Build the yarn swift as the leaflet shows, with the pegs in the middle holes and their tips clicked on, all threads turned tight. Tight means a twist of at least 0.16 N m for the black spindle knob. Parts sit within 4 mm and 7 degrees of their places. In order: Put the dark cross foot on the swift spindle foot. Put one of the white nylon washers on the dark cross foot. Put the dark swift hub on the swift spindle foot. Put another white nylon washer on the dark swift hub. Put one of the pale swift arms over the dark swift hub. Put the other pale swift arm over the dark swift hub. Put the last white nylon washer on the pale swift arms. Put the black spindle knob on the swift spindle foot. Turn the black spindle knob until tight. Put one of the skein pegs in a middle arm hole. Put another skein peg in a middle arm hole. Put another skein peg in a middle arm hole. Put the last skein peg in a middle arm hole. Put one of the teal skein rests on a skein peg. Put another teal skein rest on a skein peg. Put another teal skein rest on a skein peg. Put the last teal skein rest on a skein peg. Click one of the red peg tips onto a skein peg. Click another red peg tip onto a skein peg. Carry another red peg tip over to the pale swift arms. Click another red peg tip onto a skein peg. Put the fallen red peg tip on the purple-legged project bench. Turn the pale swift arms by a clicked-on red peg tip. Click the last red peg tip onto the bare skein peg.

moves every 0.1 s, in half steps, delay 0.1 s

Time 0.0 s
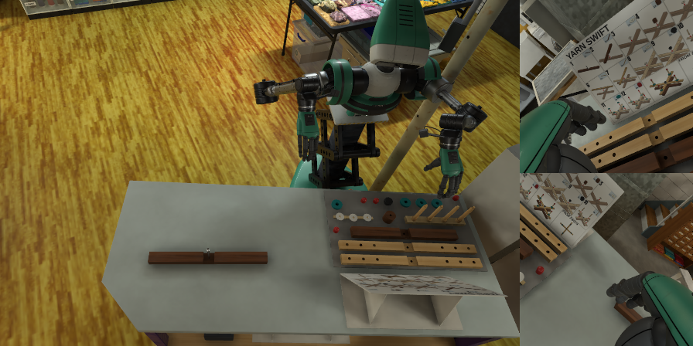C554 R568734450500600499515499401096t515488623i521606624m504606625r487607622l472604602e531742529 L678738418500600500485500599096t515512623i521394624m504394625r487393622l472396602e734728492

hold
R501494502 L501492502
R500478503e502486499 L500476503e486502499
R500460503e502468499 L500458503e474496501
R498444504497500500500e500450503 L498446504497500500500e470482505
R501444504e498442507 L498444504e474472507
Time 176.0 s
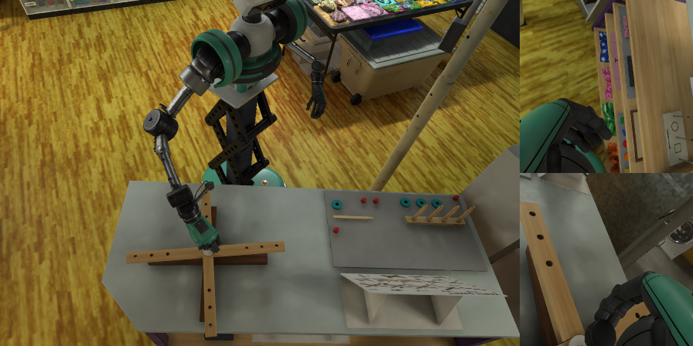C554 R483775371500600500571500430027t516524624i524565625m507567625r490543556l478542551e436734464 L593788552450541424429430508052t515487624i521420625m504419625r488420621l473417610e536735646

Re569556506
Re574548502
Re564536500
hold
hold
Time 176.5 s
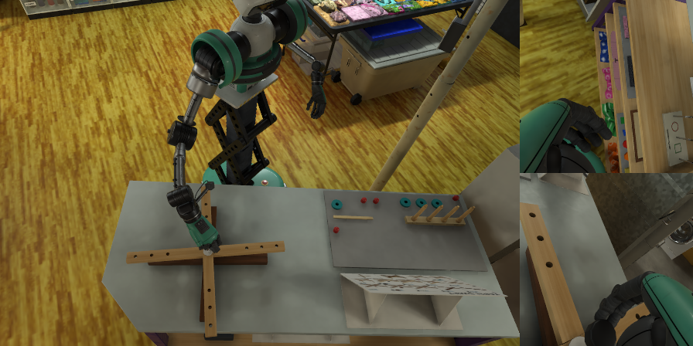C554 R484775371500600500571500430027t516524624i524565625m507567625r490543556l478542551e454748466 L593788552450541424429430508052t515487624i521420625m504419625r488420621l473417610e536736646

hold
R492518497
R488536495
R489542496503500500500
R495534497
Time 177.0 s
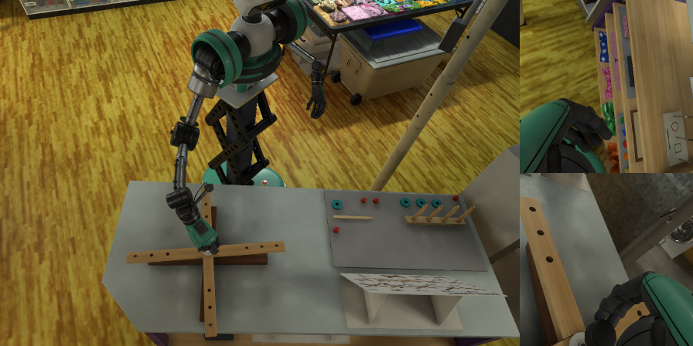C554 R482780370500600501571500430027t516524624i524565625m507567625r490543556l478542551e454748466 L593788552450541424429430508052t515487624i521420625m504419625r488420621l473417610e536736646

R499518498
hold
hold
hold
hold
R500500500
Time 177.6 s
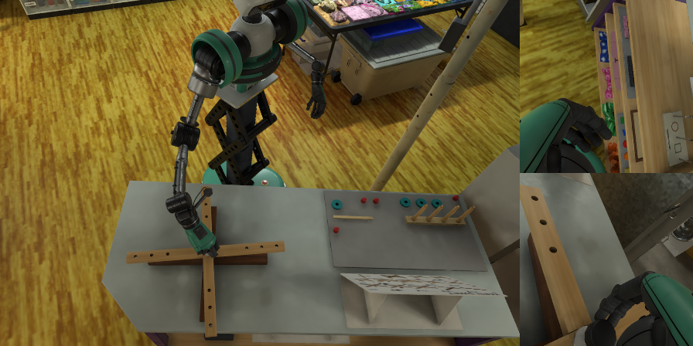C554 R482783370500600501571501430027t516524624i524565625m507567625r490543556l478542551e454748466 L593788552450541424429430508052t515487624i521420625m504419625r488420621l473417610e536736646

R500502500
R498506501
R498508501
R500510500
R499510498
R500500500
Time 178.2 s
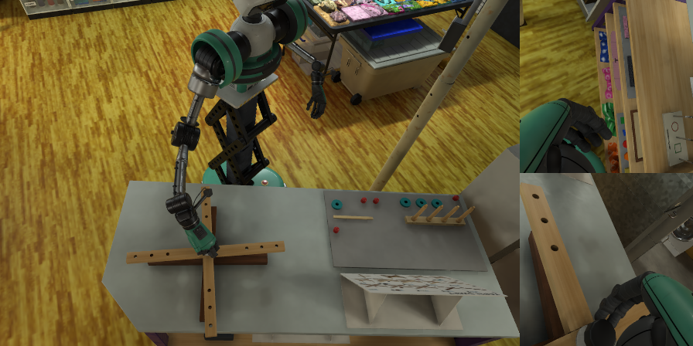C554 R482784370500600501571501430027t516524624i524565625m507566625r490543556l478542551e454748466 L593788552450541424429430508052t515487624i521420625m504419625r488420621l473417610e536735646

hold
hold
hold
hold
hold
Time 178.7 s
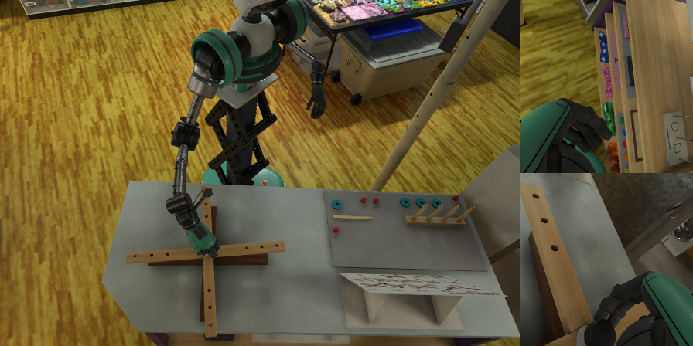C554 R482784370500600501571501430027t516524624i524565625m507566625r490543556l478542551e454748466 L593788552450541424429430508052t515487624i521420625m504419625r488420621l473417610e536736646

R499500498500518500500t500515496i499492498m499494498
R497500497500540500500t500514497i499493498m499495498
R496500498500566500500
R497500497500586500500t500516496i498492498m500494498
R497500497501602502500t500518495i498490497m500493498
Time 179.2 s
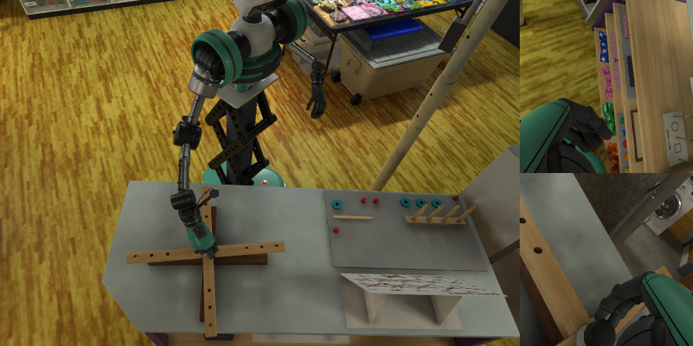C554 R481784370501600502545501411028t516524624i524566625m506567625r490543556l478542551e458753472 L593788552450541424429430508052t515487624i521420625m504419625r488420621l473417610e536736646

R496500498500612503500t501520495i498489497m500492498e575528516
R496500498500616503500
R494500500500618503500m500492497
R494500500500618503500
R493500501500618503500
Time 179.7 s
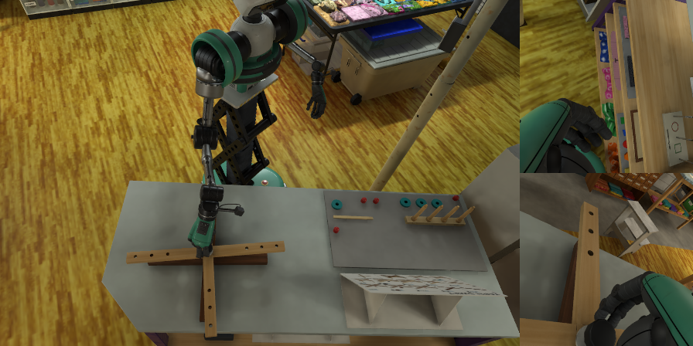C554 R481784370502600501450502413027t516524624i524565625m506566625r490543556l478542551e479756472 L593788552450541424429430508052t515487624i521420625m504419625r488420621l473417610e536735646

R493498501500616503500
R493498501500612503500
R494498502500596503500
R496498501500574503500
R496498501501542502500
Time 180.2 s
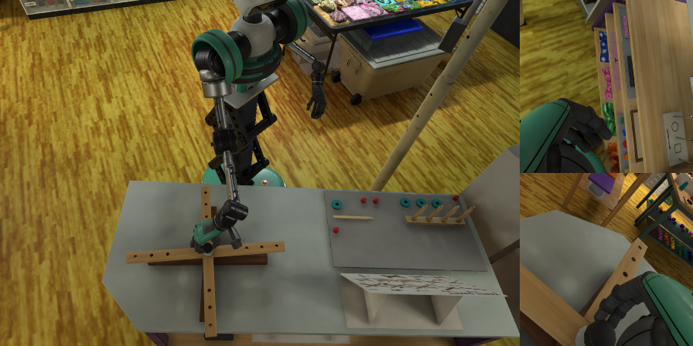C554 R481784371502600499401502489027t515523625i524565625m506566625r490543556l478542551e495744458 L594788551450541424429430508052t515487624i521420625m504419625r488420621l473417610e536735646

hold
R496498501500502500500
hold
Rt502516496i499493498m500495498
R498498501498488501500t500505499i500498499m500498499
R503500500500474503500t500499500i500501500m500501500
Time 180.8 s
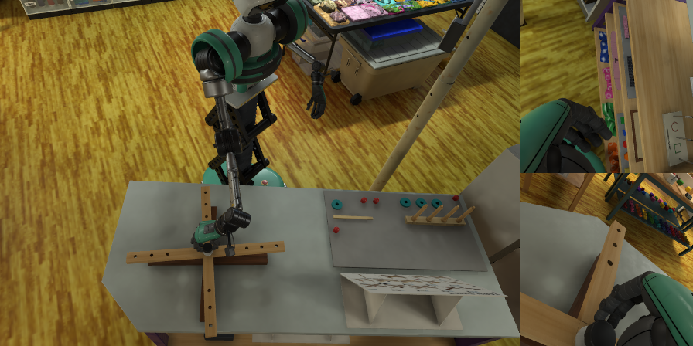C554 R481784371501600500400501501028t515523625i524565625m506566625r490543556l478542551e495743457 L593788551450541424429430508052t515487624i521420625m504419625r488420621l473417610e536735646

R503500500500452503500t500499500i500501500m500501500
R502500499500430500500t499498500i500502500m500502500e461548550
R500502500500406500500t499498500i500502500m500502500
R500502500500388500500t499495500i499507500m500506500r500499501l500499501
R498500501500378500500t500495500i499508500m500507500r500499502
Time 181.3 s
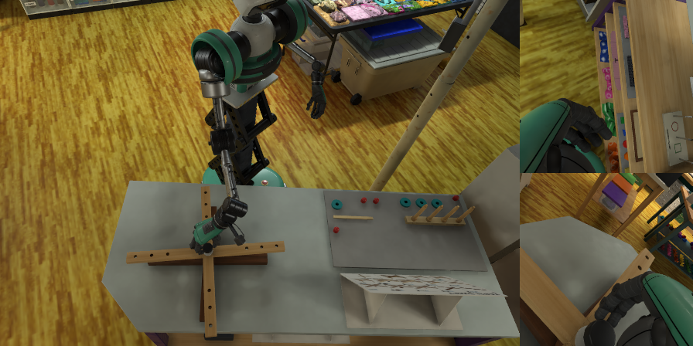C554 R481785371500600500416500446034t515520625i525568625m506569625r490543556l478542551e485754469 L593788552450541424429430508052t515487624i521420625m504419625r488420621l473417610e536735646

R498498501499376498500t500498500r500498506l501498505e403526550
R497500500499376498500r500499504l501499504
R497500500499376498500r500499507l501498504
R497498500500376497500l500500504
R497498500500376497500r500499504l500500504
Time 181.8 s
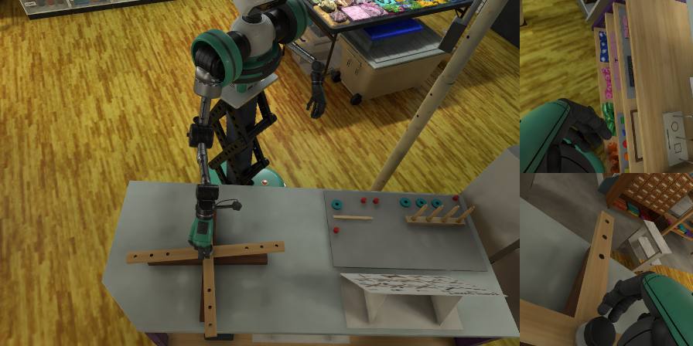C554 R481785371499600500497500400043t515517625i524575625m506575625r490541562l479539556e465757476 L593788552450541424429430508052t515487624i521420625m504419625r488420621l473417610e536736646

R499498498500376497500r500500502e438450451
R497498497500376497500
R499496498500376497500
R497496497500380497500
R499496498500398497500
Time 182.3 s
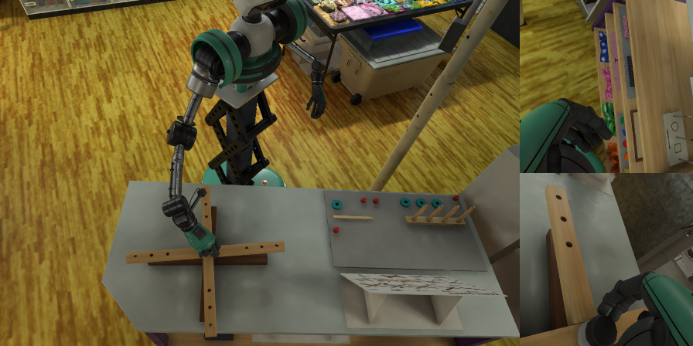C554 R481785371499600499592501461043t515517625i524576625m506575625r490540566l478539560e452739457 L593788552450541424429430508052t515487624i521420625m504419625r488420621l473417610e536736646

R497496500500424497500
R498496501502456499500
R497496500
hold
hold
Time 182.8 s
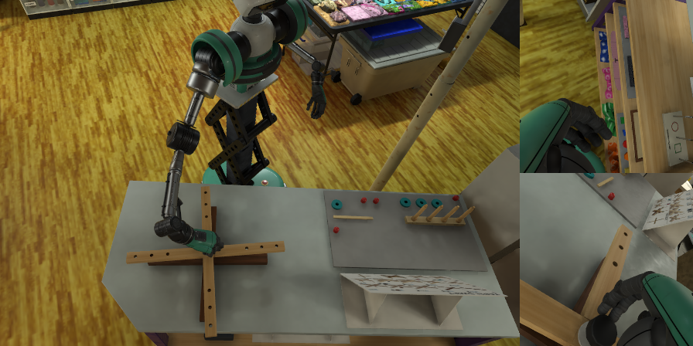C554 R481784371500600499600500507043t515517625i524576625m506575625r490540566l478539560e456730447 L593788551450541424429430508052t515487624i521420625m504419625r488420621l473417610e536735646

R501498502500506500500t500504500i500497500m500498501
R504498502500510500500t500506500i500495500m500496501
R504500502502516499500i500495500m500496500
R503500500500524497500t500505500i500495500m500494500
R502502499500542500500t500505500i500495500m500494500
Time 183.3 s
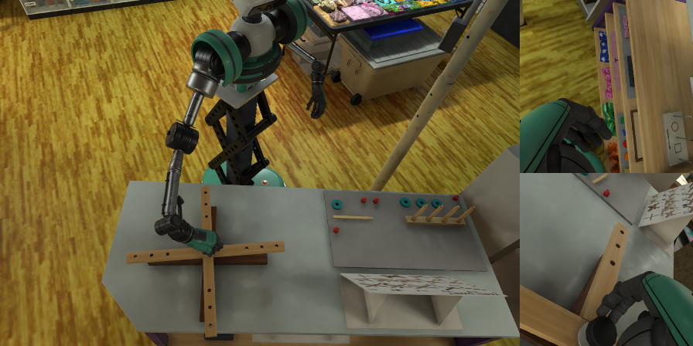C554 R481784371500600500600500498034t515523625i524571626m506572625r490540566l478539560e454733451 L593788552450541424429430508052t515487624i521420625m504419625r488420621l473417610e536736646

R500502500500564500500t500505500i500494500m500495500e481554560
R498502501500588500500t500501499i500499499m500499499
R498502501500606500500t501509498i499496499m500496498r500500499l501500499
R500502500498616501500t503517496i499493498m500492497r500500497l501500497e508566581
R501500502498618501500t503520494i498489497m500489496
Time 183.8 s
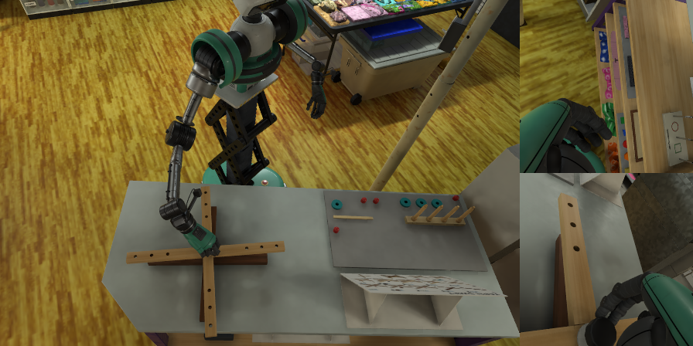C554 R481785371500600500575500434029t514525624i524569625m506570625r490540566l479539559e451748468 L593788552450541424429430508052t515487624i521420625m504419625r488420621l473417610e536735646

R503500500500618500500r500500497
R502500499500618500500t503519494i498488497m499489496r500500497l501500498e570538529
R502500499500618500500l501501498
R503500500501618502500r500500497l500500498
R503500500501618502500r500500497l500500498
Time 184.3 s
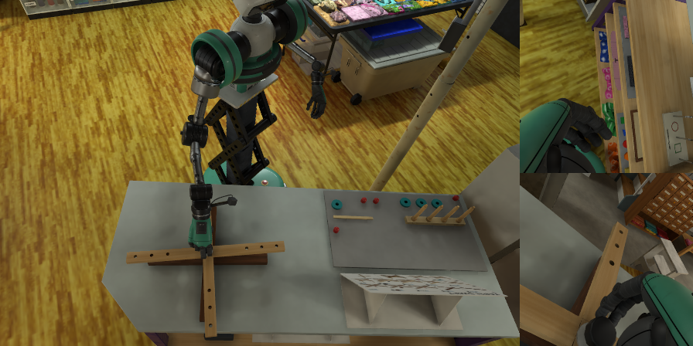C554 R481785371501600499482500402027t516526624i524568625m506568625r490540561l479540555e468757476 L593788552450541424429430508052t515487624i521420625m504419625r488420621l473417610e536735646

R502500499501618502500
R502498499501616502500m500491497r500501497l500501498
R502498499501616502500
R502498499501618502500
R502498499501616502500t502521494i498490497r500501499l500501499
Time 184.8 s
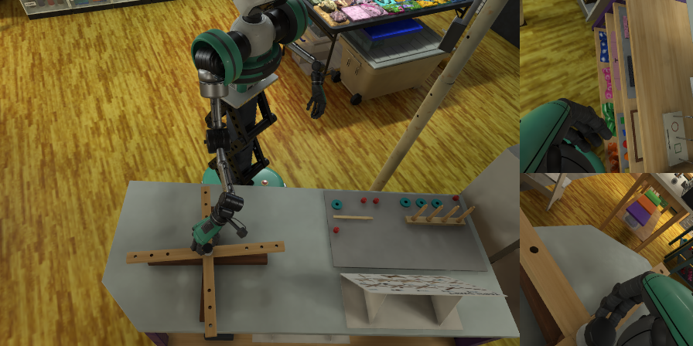C554 R481785371501600499407501464027t515525624i524568625m506568625r490541557l478541552e491749462 L593788552450541424429430508052t515487624i521420625m504419625r488420621l473417610e536735646

R500496500501598502500
R500496500503574500500
R498496501503540500500r499501499l500501499
hold
R498496501500502500500
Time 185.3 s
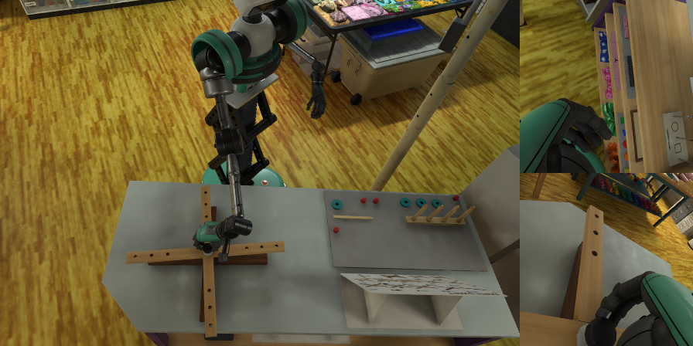C554 R482785371500600500404500528028t515526624i524568625m506568625r490542556l478542551e497734449 L593788551450541424429430508052t515487624i521420625m504419625r488420621l473417610e536735646

hold
hold
R500498500500492500500t502516496i499492498m500493498
R500498500500478500500t501505499i500497499m500498499
R500498500500456500500t500499500i500501500m500501500
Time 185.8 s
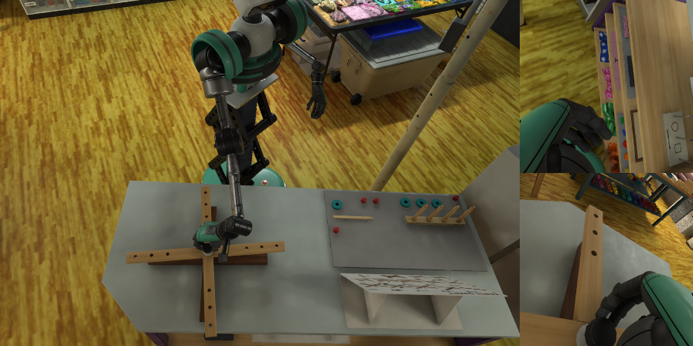C554 R482785371500600500403500525028t515525624i524568625m506568625r489542556l478542551e497735449 L593788551450541424429430508052t515487624i521420625m504419625r488420621l473417610e536735646

R500498500500434500500t499499500i500501500m500501500e475564554
R500500500500410500500t499499500i500502500m500502500
R501502502500392500500t499498500i500503500m500502500
R501502502500384500500t499494500i500506500m500506500r500499502l500499501
R498500501499382498500r501497503l501498504
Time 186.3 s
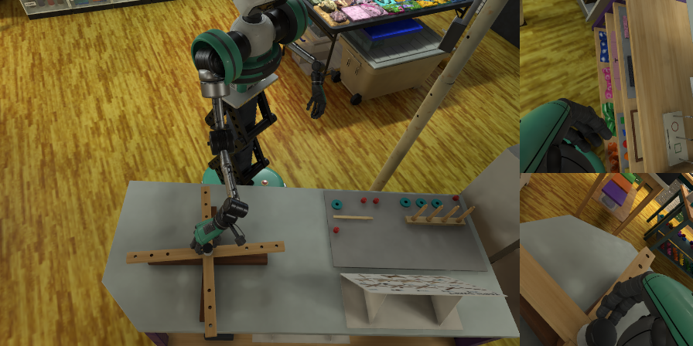C554 R482785371500600500416500446036t515522624i524572625m506572625r489542556l478542551e485753467 L593788552450541424429430508052t515487624i521420625m504419625r488420621l473417610e536735646

R498500501499382498500t500496500r500498506l500499503e409532556
R497500500499382498500l501498505
R497500500500382500500t501500500m501501500r500500503l500500503
R496500498500382497500m501500500r500500502l500500503
R497500500500382497500r500500502l500500502
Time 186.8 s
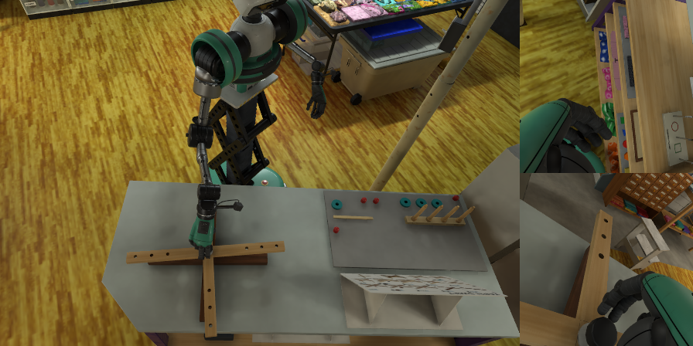C554 R481785371499600500505500400043t515518624i524575625m506576625r490540562l478540557e462756475 L593788552450541424429430508052t515487624i521420625m504419625r488420621l473417610e536736646

R496498498500382497500r500500502
R496498498500384497500r500500502
R496498498500384497500r500500502l501500501e470442433
R499498498500382497500
R497498497502386496500
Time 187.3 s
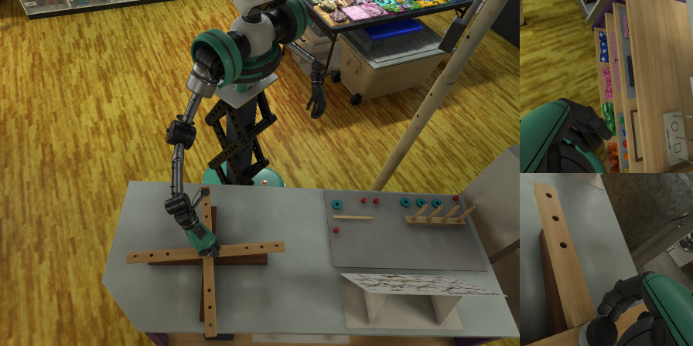C554 R481785371499600499583501444043t515518624i524575625m507576625r490540565l478540559e450746466 L593788552450541424429430508052t515487624i521420625m504419625r488420621l473417610e536735646

R497496497503404497500l500499501
R496494498502426499500
R497496500500458500500
hold
hold
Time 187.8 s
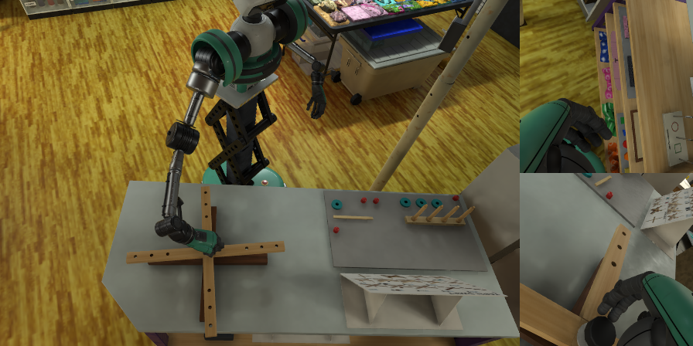C554 R481785371500600500600500506043t515518624i524575625m507576625r490540566l478539560e456730448 L593788551450541424429430508052t515487624i521420625m504419625r488420621l473417610e536735646

R498498501
hold
hold
hold
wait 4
R503498500500502500500t500505500i500495500m500495500
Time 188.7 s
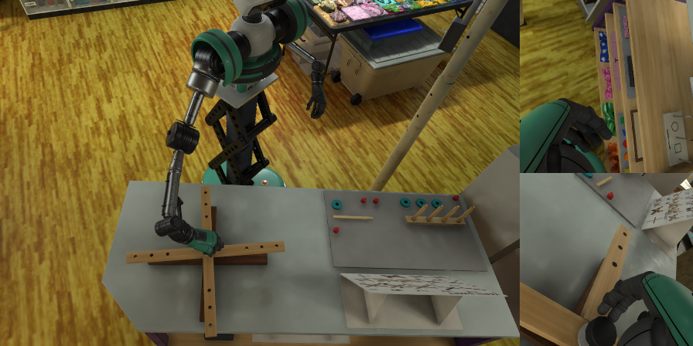C554 R481784371500600500600500506043t515518624i524575625m507576625r490540566l478539560e456730448 L593788552450541424429430508052t515487624i521420625m504419625r488420621l473417610e536735646

R503498500502508499500
R501500502500514497500t500505500m500495500
R500500500500524500500t500504500i500495500m500495500
R500502500498542501500t500504500m500495500
R500502500500564500500t500504500i500495500m500498500
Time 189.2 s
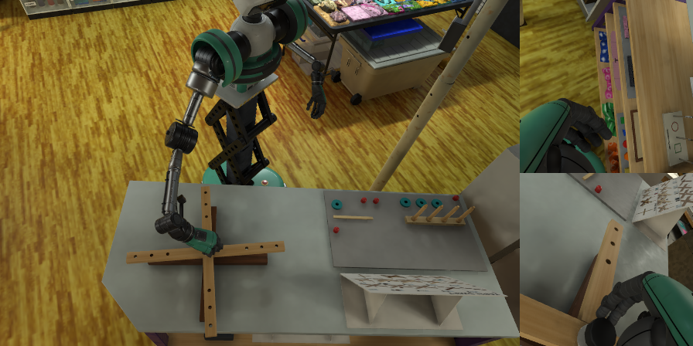C554 R481784371500600500599500488031t515523625i524569625m507569626r490540566l478539560e453735453 L593788552450541424429430508052t515487624i521420625m504419625r488420621l473417610e536735646

R500502503500588500500t500504499i500499500m500498499e478566578
R500502503500606500500t502511498i499496499m499495498r500501498l501500498
R498502501500616500500t503518495i498492498m499491497r500500497
R500502500500618500500t504519494i498491497m499490496l501501497e527556567
R503502500500618500500t504519495i498489497m500488496r500500497
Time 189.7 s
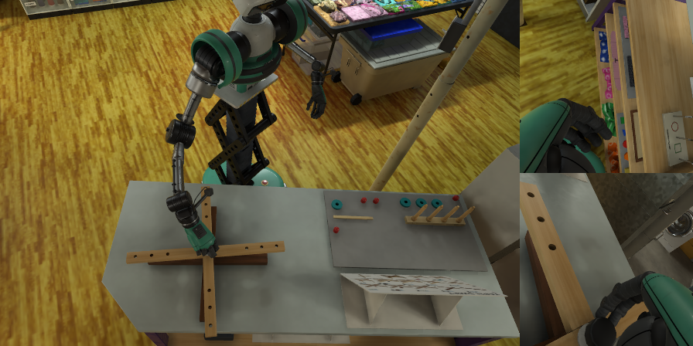C554 R481784371501600500560500420028t514526624i524569625m506569625r490540564l479539558e450747468 L593788552450541424429430508052t515487624i521420625m504419625r488420621l473417610e536736646

R503502500500618500500r500500497l501500497
R503502500500618503500l500500498
R503502500500618503500t502519495r500500497l500500498
R504502499501618502500m500490497l500500498
R504502499501618502500
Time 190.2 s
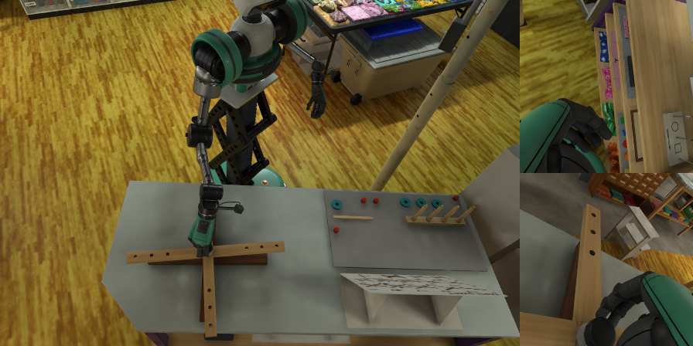C554 R481785371501600499462500407027t515526624i523568625m506568625r490540560l479540554e466757475 L593788552450541424429430508052t515487624i521420625m504419625r488420621l473417610e536735646

R504502499501616502500r500501498l500501498
R503500500501616502500
R502500499503618500500
R502500499504616502500r500501499l500501499
R503498500504598502500
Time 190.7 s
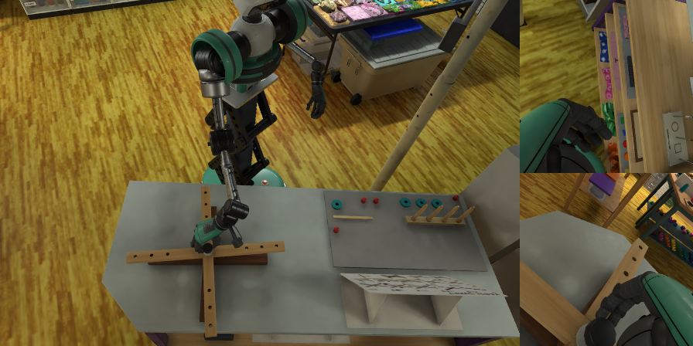C554 R481785371501600499400501494027t514525624i523568625m506568625r490541557l478541552e493745457 L593788552450541424429430508052t515487624i521420625m504419625r488420621l473417610e536735646

R503498500501572502500
R503498500500540500500r500501499l500501499
R501498502502516499500
hold
hold
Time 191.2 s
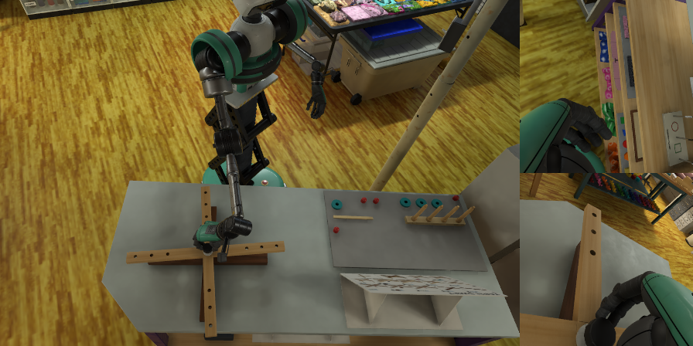C554 R482785371501600500404501528027t515525624i523568625m506568625r490542556l478542551e496735449 L593788552450541424429430508052t515487624i521420625m504419625r488420621l473417610e536735646

R502498499500490500500t502515496i499492498m500492497r500501500
R502500499500478500500t501505499i500497499m500497499
R503500500500456500500t500499500i500501500m500501500r500499500
R501500502500434500500t499499500i500501500m500501500r500499500
R500502500500410500500t499498500i500501500m500502500e454576569
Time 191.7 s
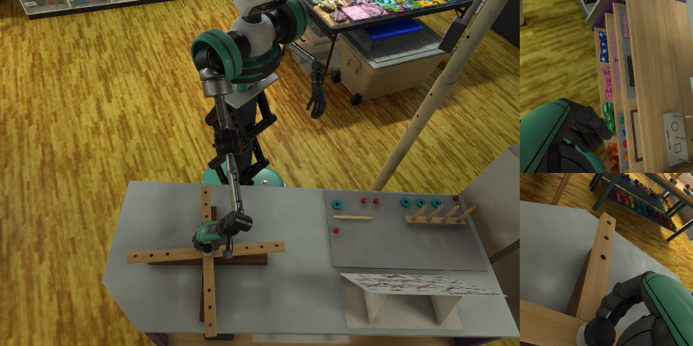C554 R482785371501600500400501500031t515524624i524570625m506570626r490542556l478542551e494743456 L593788552450541424429430508052t515487624i521420625m504419625r488420621l473417610e536735646

R500502500500394500500t499497500i500502500m500502500
R500502500500384500500t500494500i500505500m500506500r500500502l500499501
R498500501500382500500i500505500m500507499r500498503l501497503
R498500501499382498500m500505499r500499506l500499503
R497498500499382498500m500501500l501498505e402512543
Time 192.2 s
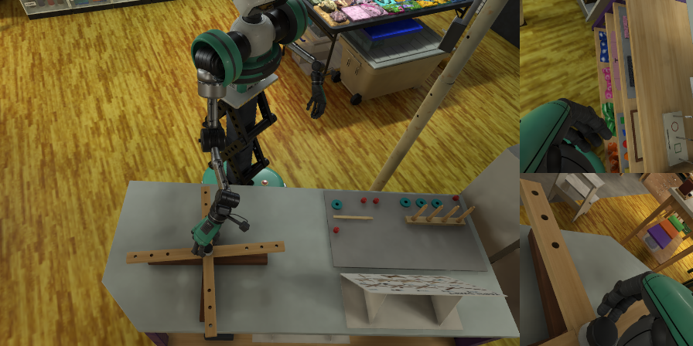C554 R482785371500600500445501416043t515518624i524575625m506577625r491540559l478540553e475757473 L593788552450541424429430508052t515487624i521420625m504419625r488420621l473417610e536736646

R497498500499382498500r500500503
R496498498499382498500r500500502l500500502
R496500498500382497500r500500502l500500502
R496498498500384497500
R496496498500384497500r499500502l501499503
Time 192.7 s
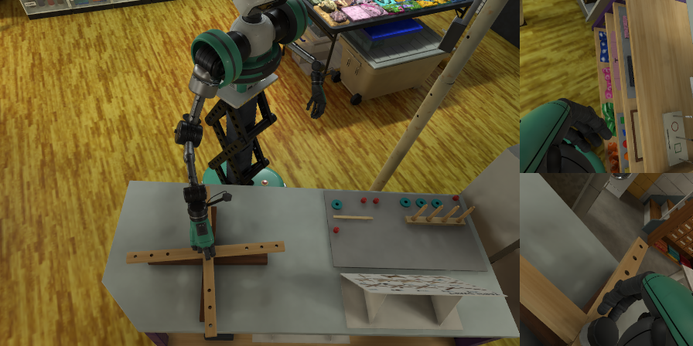C554 R482785371499600500535500406043t515518624i524576625m506576626r491540564l478539557e456754474 L593788552450541424429430508052t515487624i521420625m504419625r488420621l473417610e536736646

R495496497500384497500r499500502l500500502e473442433
R497496497500382497500r500500502l500500501
R499496496500384497500
R497496497500402497500
R496496498502428499500
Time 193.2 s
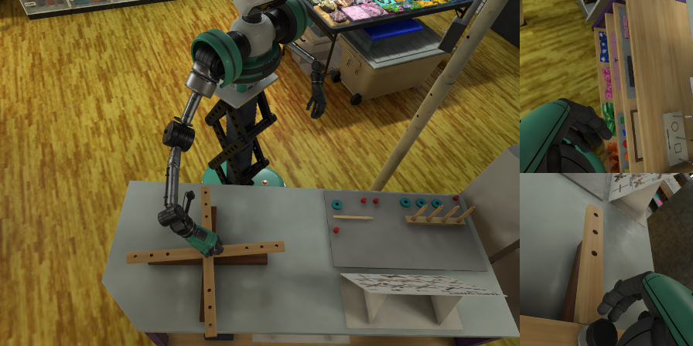C554 R482785371500600499599500488043t515518624i524576625m506576626r490540566l478539559e452735453 L593788552450541424429430508052t515487624i521420625m504419625r488420621l473417610e536735646

R497496500500460500500
R497496500500484500500
hold
R498498501
hold
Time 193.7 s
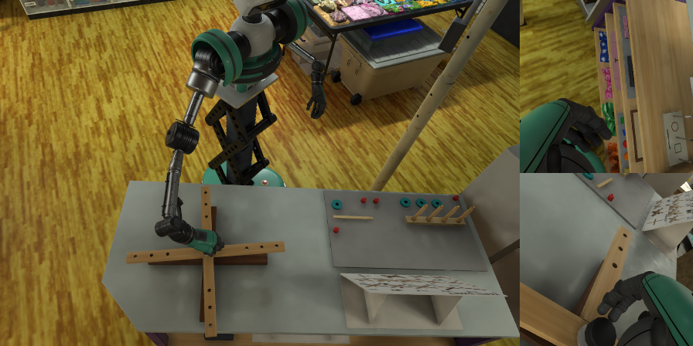C554 R481784371500600499600500507043t515518624i524576625m506576626r490540566l478539559e455730448 L593788552450541424429430508052t515487624i521420625m504419625r488420621l473417610e536735646

hold
R500500500500504500500t500503500i500497500m500497500
R500500500500510500500t500505500i500495500m500495500
R500500500500516500500i500495500m500495500
R500500500500524500500t500504500i500495500m500494500
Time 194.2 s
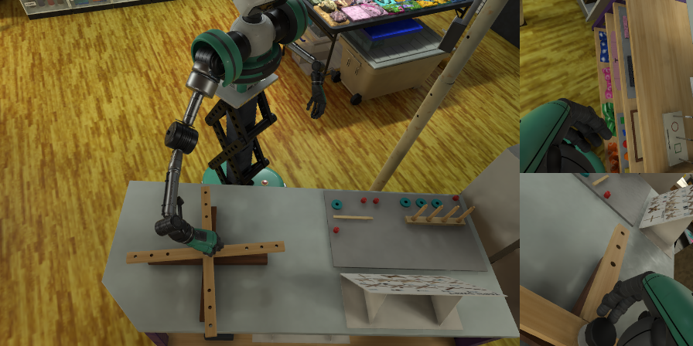C554 R481784371500600500600500500035t515522624i524572625m506572626r490540566l478539559e454731449 L593788552450541424429430508052t515487624i521420625m504419625r488420621l473417610e536735646

R501502502500542500500t500504500i500495500m500494500
R501502502501564502500t500504500i500495500m500494500
R498502501500588500500t500499500i500497500m500500499e477562576
R498502501500606500500t501507498i499497499m500496498r500500499
R498502501500616500500t502515496i499494498m500492497r500500497l501500497
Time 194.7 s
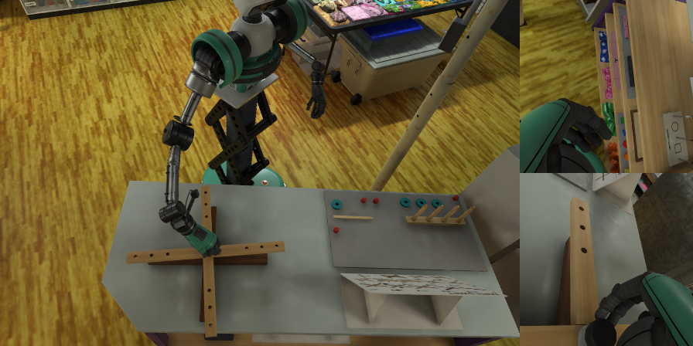C554 R481785371500600500587500451031t514523625i524568626m506569626r490540566l478539559e449740460 L593788552450541424429430508052t515487624i521420625m504419625r488420621l473417610e536735646

R500502500500618500500t502520495i498490497m499488496e520554565
R500502500498618501500r500500497
R500502500500618500500r500500497l501501497
R500502500501616502500t501517495
R500502500501618502500r500500497
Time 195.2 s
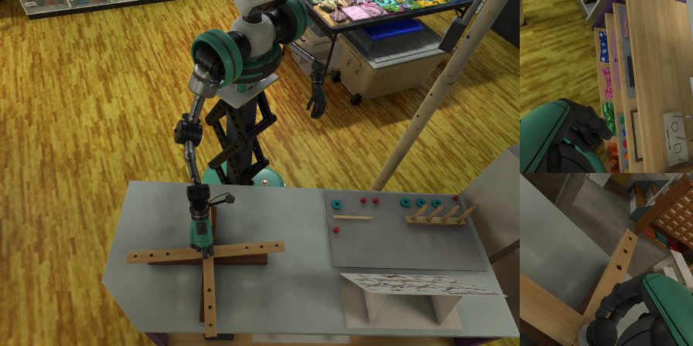C554 R481785371501600500493500400027t515526624i524568625m506569625r491540561l479540555e459755475 L593788552450541424429430508052t515487624i521420625m504419625r488420621l473417610e536736646

R499502498500618503500r500500497l500500498
R500502500500618503500
R500500500501618502500r499501497l500500498
R500500500501618502500t500515496i499491498m500490497l500501498
R500500500501618502500t500517495i499490497m500489496
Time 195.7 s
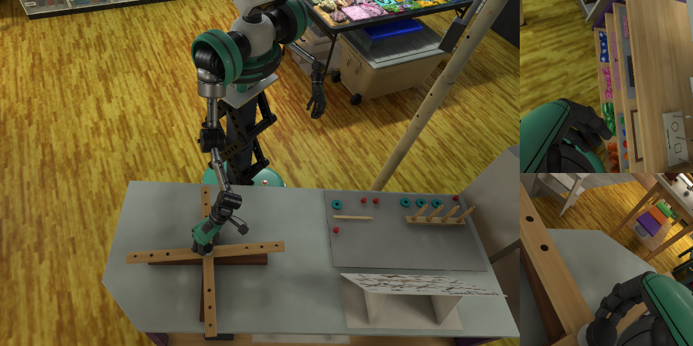C554 R482785371501600499415501447027t515526624i524567625m506568625r490541558l479540552e479754468 L593788551450541424429430508052t515487624i521420625m504419625r488420621l473417610e536735646

R498498501501614502500r500501499l500501499
R500498503503596500500l500501499
R500498503503572500500i498491498r500501499
R501498502503542500500
hold
